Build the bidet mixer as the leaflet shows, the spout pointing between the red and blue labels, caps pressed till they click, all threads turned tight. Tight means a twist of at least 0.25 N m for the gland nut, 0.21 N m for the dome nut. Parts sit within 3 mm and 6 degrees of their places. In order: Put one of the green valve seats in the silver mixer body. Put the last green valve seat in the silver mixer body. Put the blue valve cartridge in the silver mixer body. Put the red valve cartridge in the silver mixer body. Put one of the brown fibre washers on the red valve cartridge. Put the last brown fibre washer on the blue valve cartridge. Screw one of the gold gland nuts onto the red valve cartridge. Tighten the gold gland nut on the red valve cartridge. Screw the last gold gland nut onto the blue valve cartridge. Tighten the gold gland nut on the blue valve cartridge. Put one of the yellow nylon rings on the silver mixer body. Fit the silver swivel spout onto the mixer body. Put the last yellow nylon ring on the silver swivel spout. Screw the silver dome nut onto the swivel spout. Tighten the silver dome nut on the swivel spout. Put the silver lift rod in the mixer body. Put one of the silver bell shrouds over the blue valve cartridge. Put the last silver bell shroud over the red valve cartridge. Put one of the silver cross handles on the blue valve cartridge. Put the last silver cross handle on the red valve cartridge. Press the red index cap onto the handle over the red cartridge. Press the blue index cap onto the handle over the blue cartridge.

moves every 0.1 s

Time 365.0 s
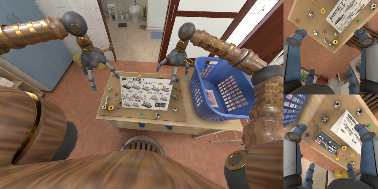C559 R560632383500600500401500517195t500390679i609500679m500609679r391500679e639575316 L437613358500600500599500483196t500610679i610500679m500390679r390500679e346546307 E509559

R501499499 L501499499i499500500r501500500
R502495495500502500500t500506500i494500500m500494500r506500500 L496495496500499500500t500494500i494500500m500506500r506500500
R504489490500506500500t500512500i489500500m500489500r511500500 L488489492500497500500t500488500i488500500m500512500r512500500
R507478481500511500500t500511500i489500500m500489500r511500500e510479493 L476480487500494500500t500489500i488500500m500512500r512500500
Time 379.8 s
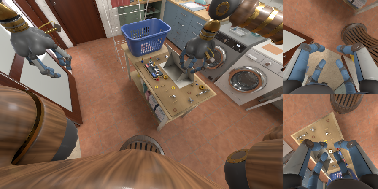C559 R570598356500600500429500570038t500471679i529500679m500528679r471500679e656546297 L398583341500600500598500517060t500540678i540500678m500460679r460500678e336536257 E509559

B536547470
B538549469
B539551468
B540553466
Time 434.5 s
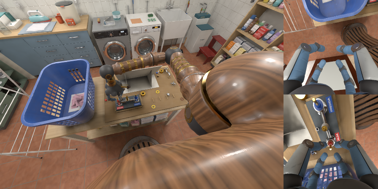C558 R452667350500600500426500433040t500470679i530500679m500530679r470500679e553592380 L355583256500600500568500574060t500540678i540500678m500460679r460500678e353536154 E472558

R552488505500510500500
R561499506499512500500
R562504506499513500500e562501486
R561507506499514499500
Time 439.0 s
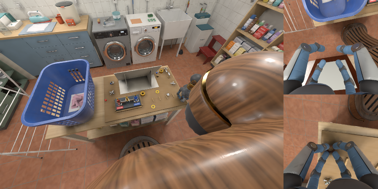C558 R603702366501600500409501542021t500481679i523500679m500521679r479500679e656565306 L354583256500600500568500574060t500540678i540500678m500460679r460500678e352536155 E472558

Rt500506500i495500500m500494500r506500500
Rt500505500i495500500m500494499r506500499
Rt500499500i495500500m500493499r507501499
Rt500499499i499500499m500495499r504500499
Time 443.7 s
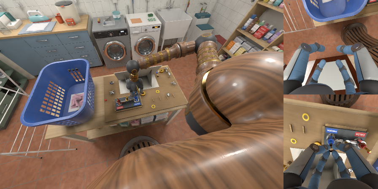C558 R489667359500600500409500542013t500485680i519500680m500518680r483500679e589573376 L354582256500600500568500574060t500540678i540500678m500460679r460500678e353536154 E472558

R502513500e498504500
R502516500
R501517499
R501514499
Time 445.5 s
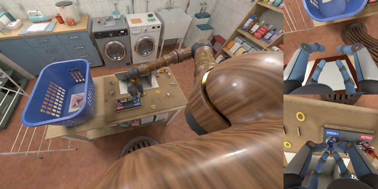C558 R489680359500600500409500542025t500477679i523500678m500522678r478500678e588581376 L354583256500600500568500574060t500540678i540500678m500460679r460500678e353536154 E472558

R501494499t500487499r485500500
R501485500t500496499i506500500
R502476500500499500500
R504469503500495500500e504477502
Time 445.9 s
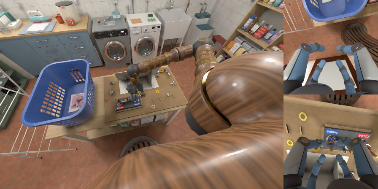C558 R489675359500600500409500542063t500459679i541500679m500541679r459500679e589577376 L354583256500600500568500574060t500540678i540500678m500460679r460500678e353536154 E472558

R507469507500488500500e507472501
R512484513499477500500e510478498
R516501518499467500500e512486496
R517511520500463500500e512490496
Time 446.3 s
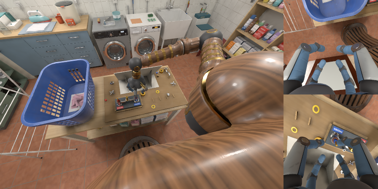C558 R494666365500600500400500509064t500458679i542500679m500542679r459500679e594567375 L354583256500600500568500574060t500540678i540500678m500460679r460500678e353536154 E472558

R516514519500462500500e509492497
R516516518500462500500e507494497
R515516516500462500500e505495498
R514518515501462500500e504495499
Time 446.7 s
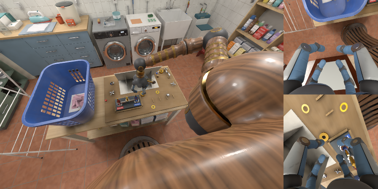C558 R500674373500600499413500451064t500458679i542500679m500542679r459500679e597565373 L354584256500600500568500574060t500540678i540500678m500460679r460500678e352536154 E472558

R513520514501463500500e501497500
R512520513501463500500e498497501
R510523510500464500500e497503501 Le498501503
R508527508500471501500e497509501
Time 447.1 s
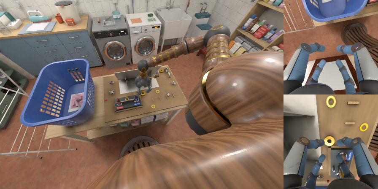C558 R505683379501600500453500412064t500458679i542500679m500542679r459500679e597563374 L354583256500600500568500574060t500540678i540500678m500460679r460500678e353536154 E472558

R506531506500481501500e494513502
R504528503501490500500e493517502
R502519500e496514501
R501509499
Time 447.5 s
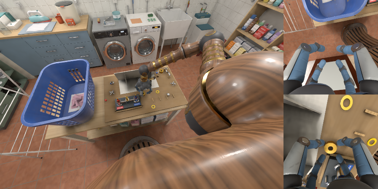C558 R507695380500600500471500404064t500458679i542500679m500542679r459500679e595570374 L354583256500600500568500574060t500540678i540500678m500460679r460500678e352536154 E472558

R501502499
hold
hold
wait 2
R500499500
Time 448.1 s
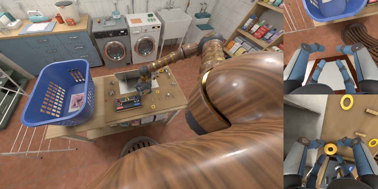C558 R507696380500600500470500404064t500458679i542500679m500542679r459500679e595570374 L354583256500600500568500574060t500540678i540500678m500460679r460500678e352536154 E472558

hold
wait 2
R501505499
R501510499
R500511499
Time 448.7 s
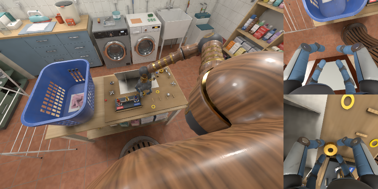C558 R507698380500600500470500404064t500458679i542500679m500542679r459500679e594572374 L354583256500600500568500574060t500540678i540500678m500460679r460500678e352536154 E472558

R500508500
R501504500
hold
hold
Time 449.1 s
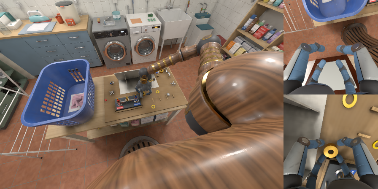C558 R506701380500600500470500404064t500458679i542500679m500542679r459500679e594574374 L354583256500600500568500574060t500540678i540500678m500460679r460500678e352536154 E472558

Rt500503500i497500500m500496500r502500500
Rt500505500i495500500m500494500r504500500
Rt500505500i495500500r504500500
Rt500505500i495500500m500494500r504500500
Rt500505500i495500500m500499499r504500500
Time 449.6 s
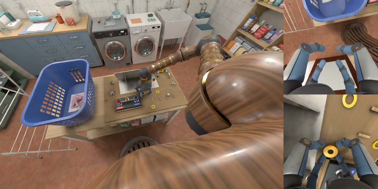C558 R506701380500600500470500404053t500464679i537500679m500537679r462500679e594574374 L354583256500600500568500574060t500540678i540500678m500460679r460500678e352536154 E472558

Rt500505500i495500500r505500500
Rt500505500i494500500r499500500
Rt500505500i494500500
Rt500501499i498500499r502500499
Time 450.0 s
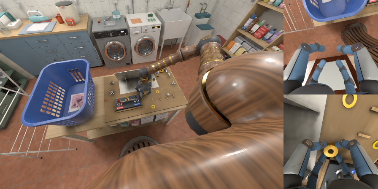C558 R506701381500600500470500404048t500469679i531500680m500537679r463500679e594574374 L354583256500600500568500574060t500540678i540500678m500460679r460500678e352536154 E472558

R501500499t500504497i493500496m500492497r510500497
Rt500508495i487500493m500484494r516500494
Rt500512495i483500492m500481493r519501493
hold
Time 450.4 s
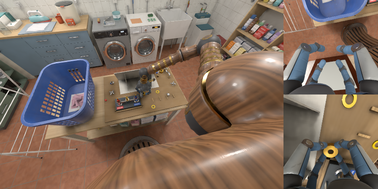C558 R506701380500600500470500404044t500471678i529500678m501535678r465499678e594574374 L354583256500600500568500574060t500540678i540500678m500460679r460500678e352536154 E472558

R501498499t500510496
R501495500m499483493
R501488500i485501493m499483492r518501492
R500478499
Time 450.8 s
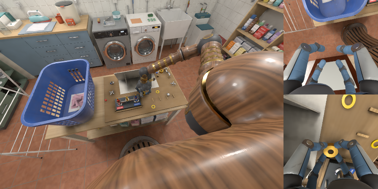C558 R507699380500600500470500404044t500471678i529500678m501535678r465499679e595572374 L354583256500600500568500574060t500540678i540500678m500460679r460500678e352536154 E472558

R499464497
R497452494499497500500e502465501
R493446490499485500500
R487447484500472500500
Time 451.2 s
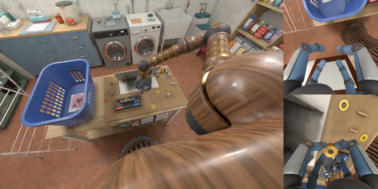C558 R504679378500600500480500402044t500471678i529500678m501535678r465499679e596558374 L354583256500600500568500574060t500540678i540500678m500460679r460500678e352536154 E472558

R480456475500466500500
R473467467499463500500e472475508
R466479463499463499500e460484513
R461486462500464500500e454492514
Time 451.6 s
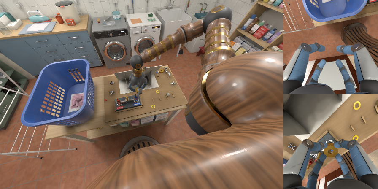C558 R492664365500600500535500406044t500471678i529500678m501535678r465499679e584546378 L354583256500600500568500574060t500540678i540500678m500460679r460500678e352536154 E472558

R456489467500463500500i485502493e449497513
R453490473499463500500e447499511
R450489480499464500500e445500508
R449490487500465501500e448501505
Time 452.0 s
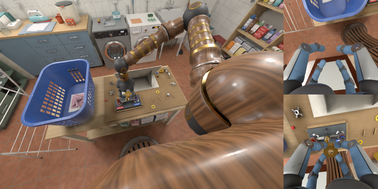C558 R471659353501600500580500441044t500471678i529500678m501535678r465499679e561545382 L354583256500600500568500574060t500540678i540500678m500460679r460500678e353536154 E472558

R454495491499469501500r519502491e453503502
R462500493499474501500
R472506496500481501500
R482511497501488501500
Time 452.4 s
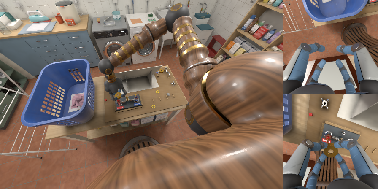C558 R453659350501600500597499478044t500471678i529500678m501535678r465499679e543547383 L355583256500600500568500574060t500540678i540500678m500460679r460500678e353536154 E472558

R491513498500494501500
R497512499i486502493
R500510500
R501507499
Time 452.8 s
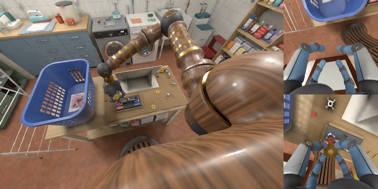C558 R450665349500600500599500483044t500471678i529500678m501535678r466500679e539552383 L355583256500600500568500574060t500540678i540500678m500460679r460500678e353536154 E472558

R501503499
hold
hold
R502499500
hold
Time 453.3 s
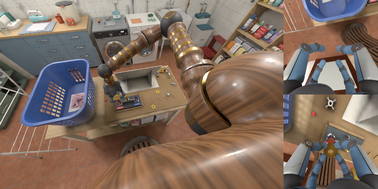C558 R450666349500600500598500483044t500471678i529500678m501535678r466500679e539553383 L355583256500600500568500574060t500540678i540500678m500460679r460500678e353536154 E472558

R502499500
R503499500
Ri486503494m498482492r519503491
hold
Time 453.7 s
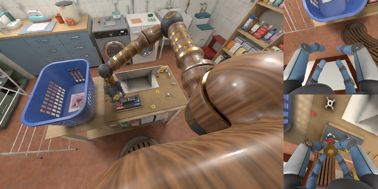C558 R451666350500600500598500483044t500471678i529500678m501535678r466500679e540553383 L355583256500600500568500574060t500540678i540500678m500460679r460500678e353536154 E472558

hold
R500499501
R499500502
R500507502e493503499
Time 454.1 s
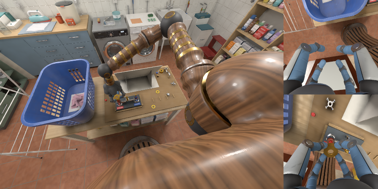C558 R450666350500600500598500483044t500471678i530500678m501535678r466500679e539553383 L355583256500600500568500574060t500540678i540500678m500460679r460500678e353536154 E472558

R501514500
R501518500
R501520500
R502519499
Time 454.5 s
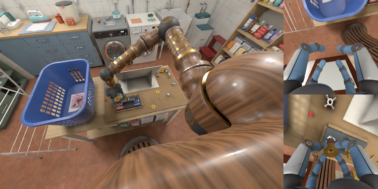C558 R450675350500600499598500483044t500471678i530500678m501535678r466500679e538558383 L355583256500600500568500574060t500540678i540500678m500460679r460500678e353536154 E472558

R502516499
R501511500
R501508500
R501506499
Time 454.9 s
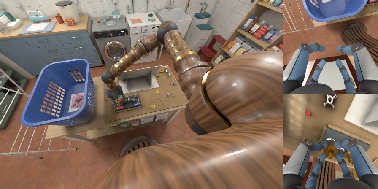C558 R450680351500600500598500483044t500471678i530501678m501535678r466500679e537562383 L355583256500600500568500574060t500540678i540500678m500460679r460500678e353536154 E472558

R502506499
R502506499e495503499
R501504499
R502502500
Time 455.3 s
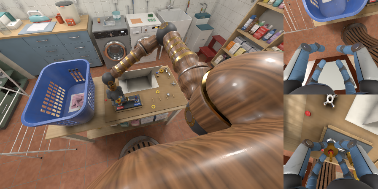C558 R450683350500600500598500483044t500471678i530500678m501535678r466500678e536563383 L355583256500600500568500574060t500540678i540500678m500460679r460500678e353536154 E472558

hold
Rt501509496i486502494r519504491
R502500499
R502500499501501500500
R503500499501511500500
R503500500500523500500
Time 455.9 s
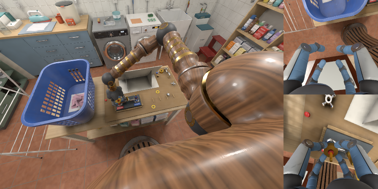C558 R450683350500600500598500480044t500471678i530500678m501535678r466500678e536564383 L355583256500600500568500574060t500540678i540500678m500460679r460500678e353536154 E472558

R503500500500534500500e503509500
R504500500500543500500
R504500500500547500500e506513500
R504500499500548500500e506512500
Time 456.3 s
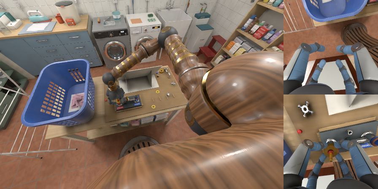C558 R450683351500600500565500424044t500471678i530500678m502535678r466500678e539568383 L355583256500600500568500574060t500540678i540500678m500460679r460500678e353536154 E472558

R504500499500548500500e505515499
R503500499500547500500e506516499
R503500499500547500500
R503500498500548500500e504517498
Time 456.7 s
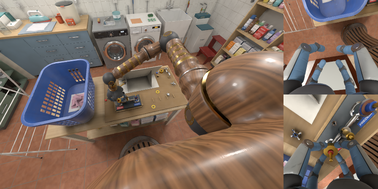C558 R451683350500600500498500400044t500471678i530500678m502535678r466500678e543575383 L355583256500600500568500574060t500540678i540500678m500460679r460500678e353536154 E472558

R503500498500548500500
R503500498500547500500e505515498
R502500498500547500500t501508496i486504494m496483492r519502491
R502500498500547499500
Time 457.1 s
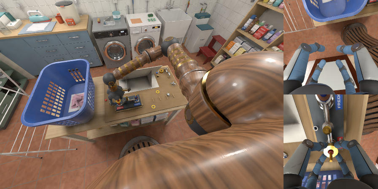C558 R451683350500600500431500428044t500471678i530500678m501535678r466500678e546582382 L355583256500600500568500574060t500540678i540500678m500460679r460500678e353536154 E472558

R502500498500547500500e504519496
R501500498500547500500
R501500499500547500500e503520495
R501500499500547500500
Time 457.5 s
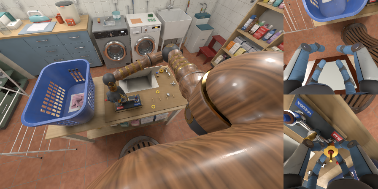C558 R451683349500600500400500492044t500472678i530501678m501536678r466500678e548591380 L355583256500600500568500574060t500540678i540500678m500460679r460500678e353536154 E472558

R501500499500547500500e504521494
R500500499500547500500
R500500500500548500500e503521493
R501500500500549500500
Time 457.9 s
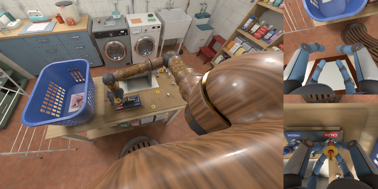C558 R451683349500600500421500561044t500472678i530501679m501536678r466500678e550600377 L355583256500600500568500574060t500540678i540500678m500460679r460500678e353536154 E472558

R501500500500549500500e504523491
R501500500500549500500
R501500501500550500500e501525488
R501500501500550500500
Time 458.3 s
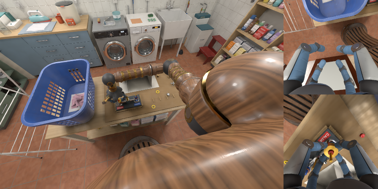C558 R450683349500600499486500599044t500471678i530501679m501535678r466500678e552611373 L355583256500600500568500574060t500540678i540500678m500460679r460500678e353536154 E472558

R501500501501550500500t501507497i485502493m496481492r519503492e500526486
R501500501501549500500
R502500501500543500500e499522487
R502500501500532500500
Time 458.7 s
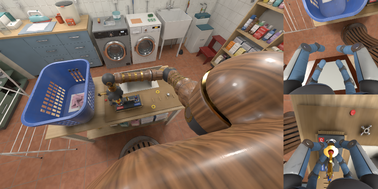C558 R449683350499600500556501583044t500471678i530500679m501535678r466500678e553622366 L355583256500600500568500574060t500540678i540500678m500460679r460500678e353536154 E472558

R502500500500517500500
hold
Rt501508497
Rt501508497
Rt501506497i489502495m496487495r513502494
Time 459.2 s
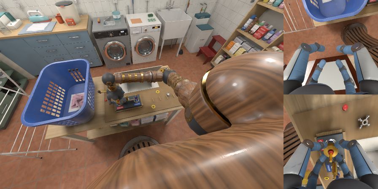C558 R449683350499600500568501573044t500471678i530500679m501535678r466500678e553625365 L355583256500600500568500574060t500540678i540500678m500460679r460500678e353536154 E472558

Rt500502499i497501499m499496499r504501499
R503499499500497499500t500499500i501500500m500501500r499500500
R503498499500490499500t500499500i501500500m500501500r499500500
R503497500500480500500t500498500i501500500m500502500r498501500e499486509
R503496500500465501500i501500500m500502500r498501500
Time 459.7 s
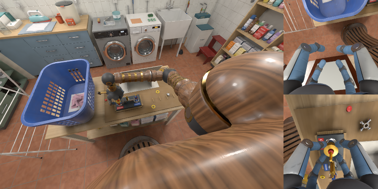C558 R450683350500600500556500583049t500468679i533500679m502536678r464500678e553622367 L355583256500600500568500574060t500540678i540500678m500460679r460500678e353536154 E472558

R503496500500454501500t500498499i502500499r497500500e499473516
R502497500500451500500m500500499r499500500e497471516
R502498500500451500500m500498500r501500500
R502499500500451500500m500497500r502500500e496475512
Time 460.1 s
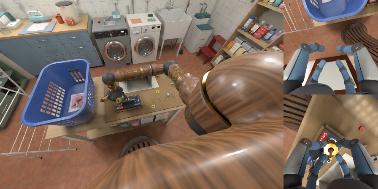C558 R450682350500600500485500599052t500466678i535500679m502537678r464499678e552611373 L355583256500600500568500574060t500540678i540500678m500460679r460500678e353536154 E472558

R502499500500452500500t500498500i502500500m499498500
R501499500499452500500e495476510
R501500499499451500500m499500500r499500500
R501499500500452500500m499501500e494477508
